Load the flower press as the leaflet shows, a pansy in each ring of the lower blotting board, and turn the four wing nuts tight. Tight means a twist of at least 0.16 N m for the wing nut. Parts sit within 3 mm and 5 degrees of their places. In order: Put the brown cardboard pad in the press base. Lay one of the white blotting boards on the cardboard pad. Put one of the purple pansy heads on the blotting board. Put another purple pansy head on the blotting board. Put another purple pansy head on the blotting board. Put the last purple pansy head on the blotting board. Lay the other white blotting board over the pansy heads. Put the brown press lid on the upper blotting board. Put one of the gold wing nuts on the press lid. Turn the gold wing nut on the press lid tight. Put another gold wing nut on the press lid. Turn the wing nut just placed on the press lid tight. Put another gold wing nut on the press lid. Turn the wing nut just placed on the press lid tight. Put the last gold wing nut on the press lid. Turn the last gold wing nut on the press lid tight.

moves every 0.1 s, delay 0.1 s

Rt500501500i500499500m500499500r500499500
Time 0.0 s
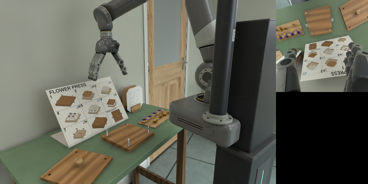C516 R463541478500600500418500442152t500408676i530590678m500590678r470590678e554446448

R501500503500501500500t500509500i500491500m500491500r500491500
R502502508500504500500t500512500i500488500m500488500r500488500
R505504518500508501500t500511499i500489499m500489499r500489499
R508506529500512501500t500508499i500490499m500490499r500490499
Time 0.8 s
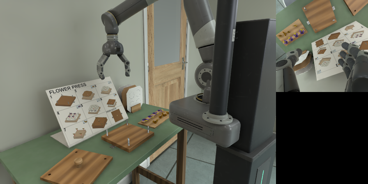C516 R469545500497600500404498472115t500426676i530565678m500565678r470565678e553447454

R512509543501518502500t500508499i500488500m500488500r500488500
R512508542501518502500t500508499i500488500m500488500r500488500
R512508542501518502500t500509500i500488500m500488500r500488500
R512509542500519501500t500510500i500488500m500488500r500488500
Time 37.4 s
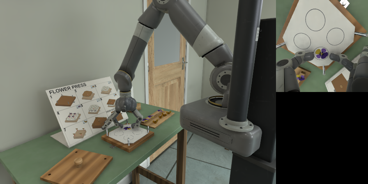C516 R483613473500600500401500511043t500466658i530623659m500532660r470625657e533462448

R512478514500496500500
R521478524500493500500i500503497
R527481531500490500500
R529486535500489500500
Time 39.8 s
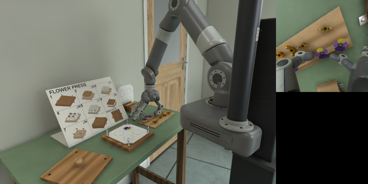C516 R518617515500600500407500465043t500466658i530622659m500532660r470625657e553465474

hold
R500500500
hold
Rt500505500i500502498m500495500
Rt500506500
Rt500506500m500495500
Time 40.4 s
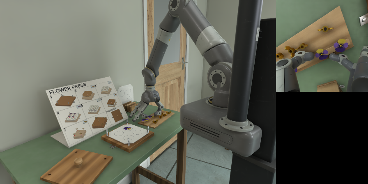C516 R518618515500600500406500465039t500467658i530622659m500530660r470625657e553465474

Rt500504500i500503497m500495500
Rt500498500m500499500
Rt500499499i500502498m500497499r500499501
Ri500500499r500497503
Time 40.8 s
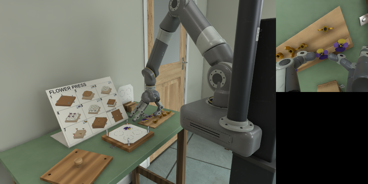C516 R518618515500600500407500465034t500470658i530621660m500527661r470625657e553465474

Rt500501499i500499500m500497499r500496503
Rr500496503
Rt500502500
Ri500504497r500496503
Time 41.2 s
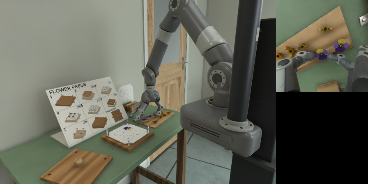C516 R518618515500600500407500465033t500469658i530615665m500526660r470620661e553465474

R500499500r500496503
R500494500
R499488498
R495481490
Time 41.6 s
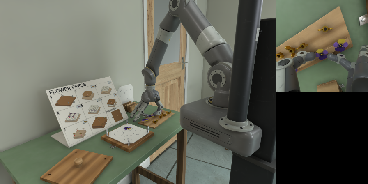C516 R518616515500600500407500465033t500470658i530619662m500526660r470616664e554464473

R490477480
R484479468
R479481460500499499500
R477483457
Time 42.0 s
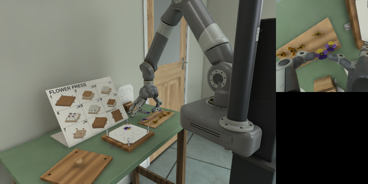C516 R513607504500600500407500464033t500470658i530619662m500526660r470616664e554457461

R477485455
R477490455499499500500
R477495454
R477501455e487498480
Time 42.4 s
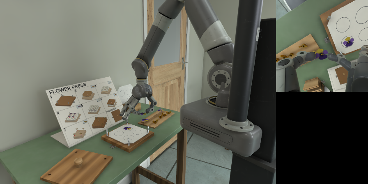C516 R502601484500600501407500463033t500470658i530619662m500526660r470616664e552453450

R477506454
R476511455499499500500
R477514457
R479515459
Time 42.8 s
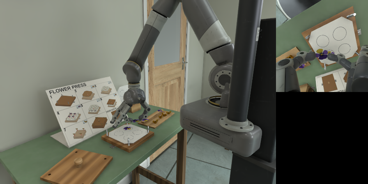C516 R492605463501600500407500462033t500470658i530619662m500526660r470616664e544454443

R481515462500499501500
R487515475
R494515487
R498513496
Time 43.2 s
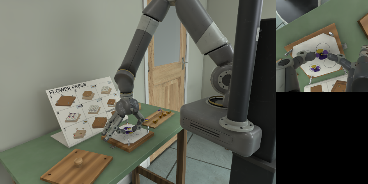C516 R486611450500600500408500461033t500470658i530619662m500526660r470616664e537457440

R499511499
R500506500
hold
hold
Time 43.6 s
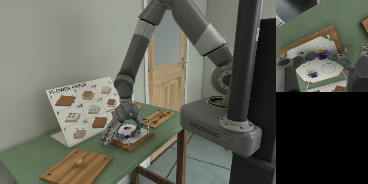C516 R485615449500600500408500461033t500470658i530619662m500526660r470616664e533460440

hold
Rm500499499
R500500500t500501500m500499500
Rt500499500m500501500
Rt500497500m500502500
Rt500496500m500504500
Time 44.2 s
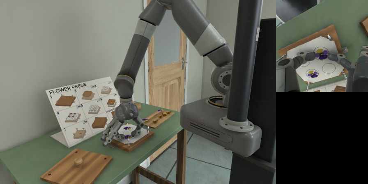C516 R485615449500600500408500461033t500470658i530619662m500526660r470616664e533460441

Rt500496500i500502498m500506500r500503497
Ri500504497r500506495
Ri500504496r500507495
Ri500505496r500505496
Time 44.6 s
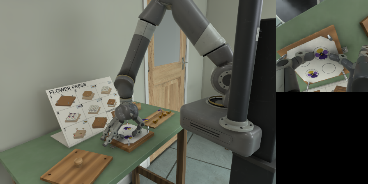C516 R485615449500600500408500461042t500466658i530621661m500532660r470620661e533460441

Rr500503498
Ri500502498
Rr500504496
R500499500r500502498
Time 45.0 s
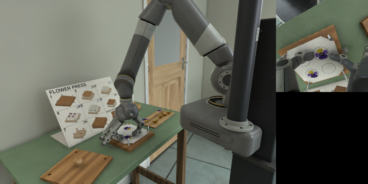C516 R485615449500600500408500461044t500465658i530624657m500532660r470623659e533460441

R500494500
R501487501r500503497
R504478505500501500500
R507473513500502500500
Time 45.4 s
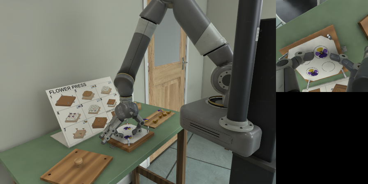C516 R486611449500600500408500461044t500465658i530624657m500532660r470622659e538457440

R515481527500505499500
R523492539500508499500
R526498545500509500500
R527498546500509500500
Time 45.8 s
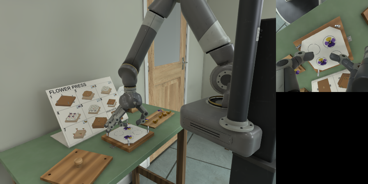C516 R493604463500600500405500470044t500465658i530624657m500532660r470622659e546453444

R527498545500509500500
R526499545500509500500
R526500545500508499500
R526500545500508499500
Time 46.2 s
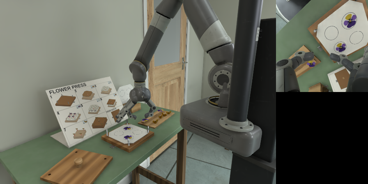C516 R504604483499600500401499483044t500465658i530624657m500532660r470622659e552454452

R526501545500509500500
R527502545501509500500
R527503544501509500500
R526503544500509500500
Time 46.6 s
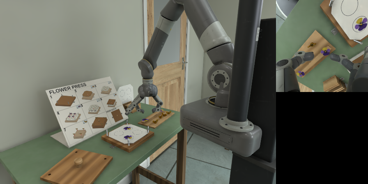C516 R516604503500600500400500497044t500465658i530624657m500532660r470622659e556456461

R526504545500509499500
R526505545501508499500
R526505544501508500500
R526505544501509500500
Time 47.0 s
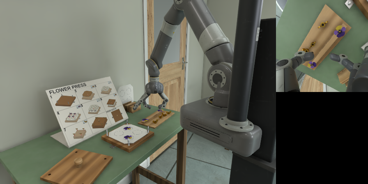C516 R527606523500600500400500510044t500465658i530624657m500532660r470622659e559461471

R523506539501508500500
R518507531501506500500e502512517
R511509518e498510512
R504511506500501500500
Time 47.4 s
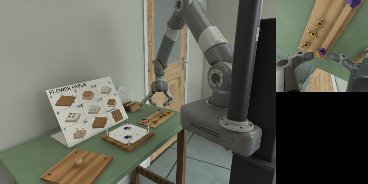C516 R537609539500600500402500521044t500465658i530624657m500532660r470622659e560466479

R500507500
hold
R500500500
hold
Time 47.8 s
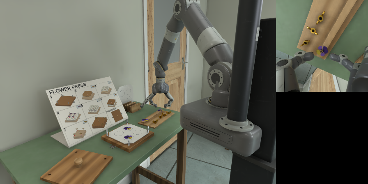C516 R537612540500600500402500521044t500465658i530624657m500532660r470622659e560467480

hold
hold
R499503499
R499507499
R499510500
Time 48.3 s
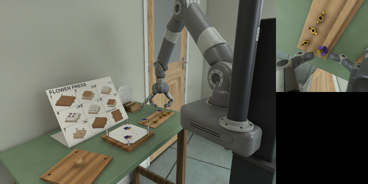C516 R537613540500600500402500521044t500465658i530624657m500532660r470622659e559468481

R499511500501500500500
R500510500
R500507500
R500503500
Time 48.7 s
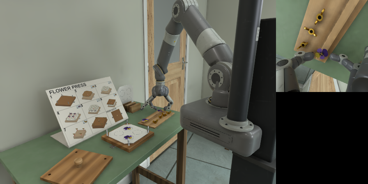C516 R536617540500600500402500521044t500465658i530624657m500532660r470622659e558470483

hold
hold
Rt500507500m500495500r500502498
hold
